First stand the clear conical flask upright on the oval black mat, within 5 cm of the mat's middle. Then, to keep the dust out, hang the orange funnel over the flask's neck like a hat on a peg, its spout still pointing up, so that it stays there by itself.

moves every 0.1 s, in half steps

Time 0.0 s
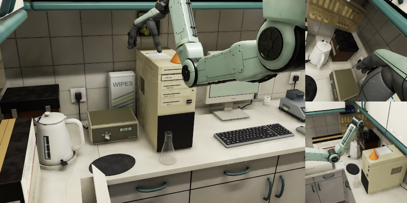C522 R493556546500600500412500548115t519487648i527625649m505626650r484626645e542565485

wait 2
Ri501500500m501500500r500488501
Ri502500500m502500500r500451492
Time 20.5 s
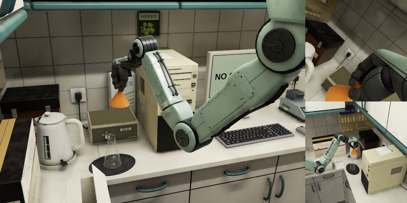C522 R467596529487597520449476583004t519542648i531565649m508567649r487552567e535604447

R463594473
R465594475t500509498m500495498
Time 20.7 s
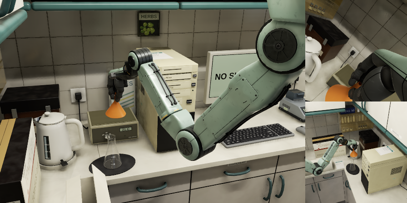C522 R463607526487597520449476583004t519542648i531565649m508567649r487552567e536607441

R469588479t500508498
R475578483t500510497i499497499
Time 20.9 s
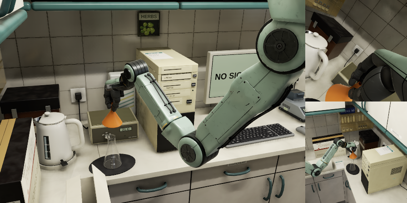C522 R460616524487597520449476583004t520542649i531565649m509567649r487552567e537610437

R486560488t500511496i499496499m499494497
R494544494m499493497
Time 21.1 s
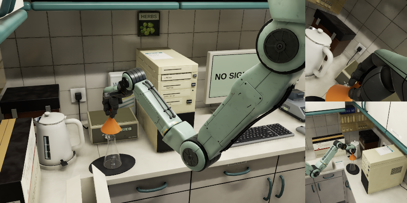C522 R459622523487597520449476583004t520543648i531565649m508567649r487552567e539612434

R498522500t500507498i499498500m499495498
R500506500
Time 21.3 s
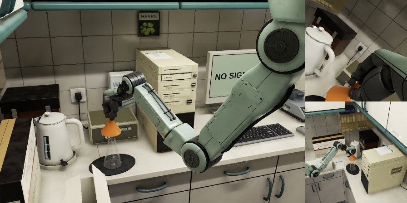C522 R458624523487597520449476583004t520543648i531565650m508567649r487552567e539613433

hold
hold
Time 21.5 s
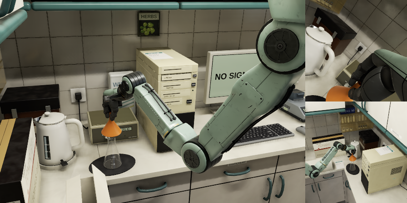C522 R458624523487597520449476583004t520542648i530565650m507567649r487552567e539613433

R500516502498500498500
R498534502494500498500
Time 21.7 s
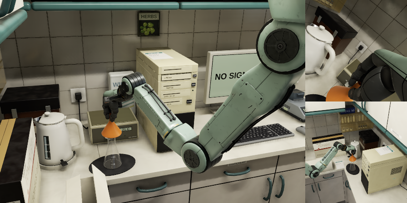C522 R458627523488597519449477583004t520542648i530565650m507567649r487552567e539613433

R498540502492500498500
R498540502492500498500
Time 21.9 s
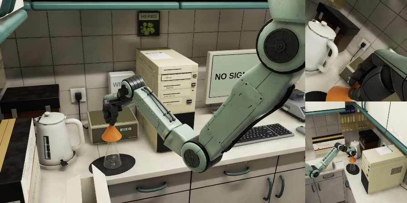C522 R458631524489598516449480584004t520542648i530565650m507567649r487552567e540613433

R498534502
R500530500
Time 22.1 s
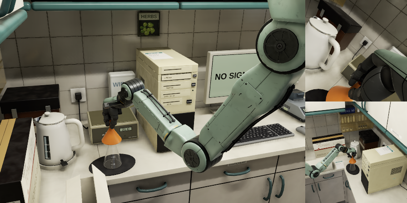C522 R458635524489598515449482584004t520542648i530565650m507567649r487552567e540613434

R500524498
R500518500
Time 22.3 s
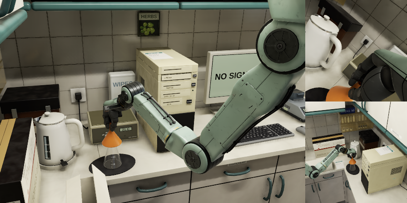C522 R458638524489598515449482584004t520542648i530565650m507567649r487552567e540613433

R500512500
R500508500
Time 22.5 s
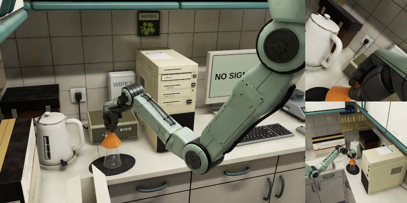C522 R458639524489598515449481584004t520542648i530565650m507567649r487552567e541613433

R500504500
Rt499509497i499497498m500495497
Rt499510497i499496498m500494497
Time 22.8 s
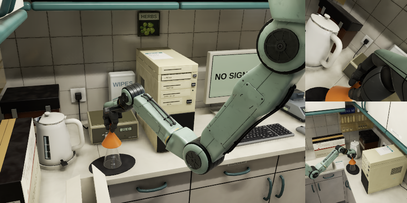C522 R458639524489598515449481584004t519543648i530565650m508567649r487552567e541613432

Rt500511496
Rt500508498i500497499m500495498
Rt500503499i500499499m500498499
Rt500499500i500501500m500501500
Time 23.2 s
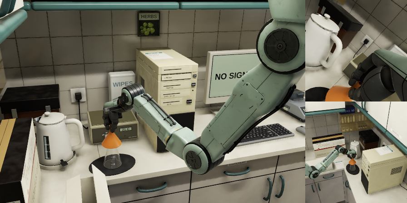C522 R458639524489598515449481584005t520542648i531565649m508567649r487552567e541613432

hold
Rt500499500i500501500m500501500
Rt500499500i500501500m500501500
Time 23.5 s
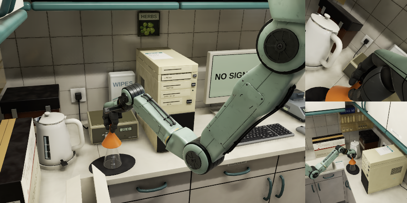C522 R458639524489598515449481584007t519541648i531566649m508569649r487552567e541613432

Rt500497500i500504500m500503500
Rt500493500i500510500m500508500r500499503
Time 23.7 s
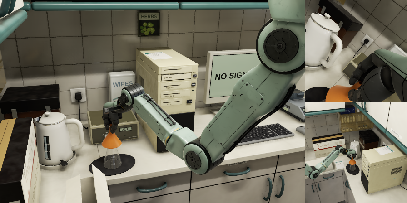C522 R458639524489598515449482584011t519539648i531569649m508570649r487552567e541613432

Ri500510500m500508500r500499506
Rt500497500i500506500m500505500r500499506
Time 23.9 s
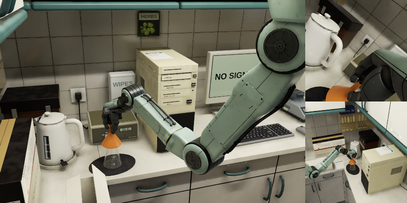C522 R458639524489598515449482584023t519535648i531576649m508576649r487551572e541613432

R500496500i500502501m500502501r500499507
R500484498t500498501i500503501m500503501r500499505
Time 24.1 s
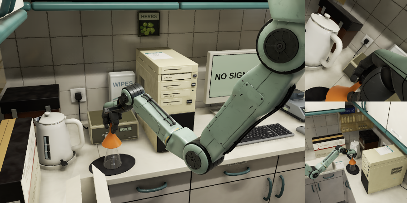C522 R458639524489598515449482584024t519535648i531577650m508577650r487550576e541613432

R502468498t500498500r500498505
R504448496t500495500i500505500m500505500
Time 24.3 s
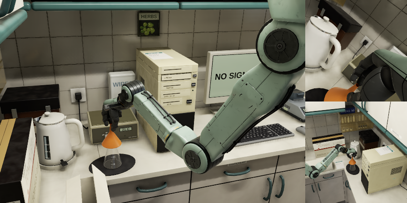C522 R458634523489598515449481584027t519533649i531579650m508580650r487549579e540613433

R506434494t500499500i500501500m500501500
R506426490t500497500i500503500m500503500
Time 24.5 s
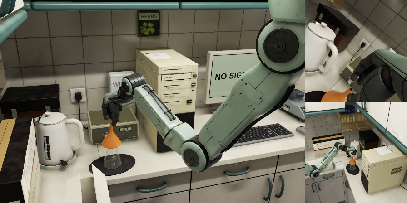C522 R459627522488598515449481584031t519531649i531581650m508581650r487548579e539612434

R506426490t500499500i500501500m500501500
R506440492t500495500i500505500m500505500
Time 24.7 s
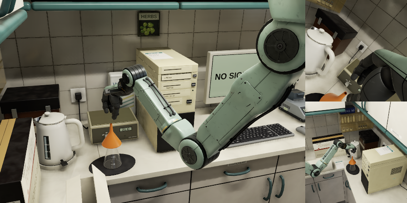C522 R460618521488598515449481584033t519530649i531583650m508583650r487548580e538611435

R506458494t500493500i500507500m500507500
R502476498t500492500i500507500m500507500
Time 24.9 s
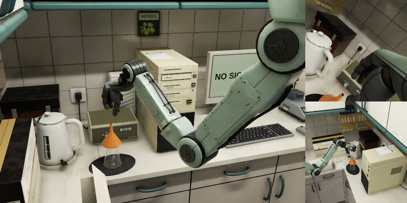C522 R460615521488598515449481584043t519525649i531588650m508588650r487548580e537610436

R500492500
hold
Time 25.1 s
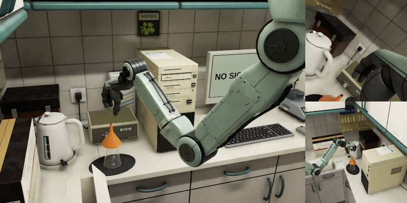C522 R460614521489598515449481584049t519522649i531590650m508590650r487548580e536610437

hold
hold
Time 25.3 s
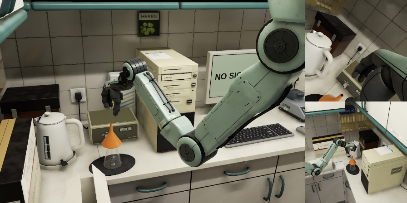C522 R460614521489598515449481584050t519522649i531590650m508590650r487548580e536610437

hold
hold
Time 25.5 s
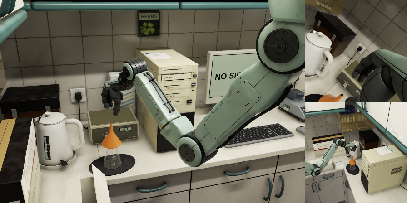C522 R460614521489598515449481584050t519522649i531590650m508590650r487548580e536610437

hold
hold
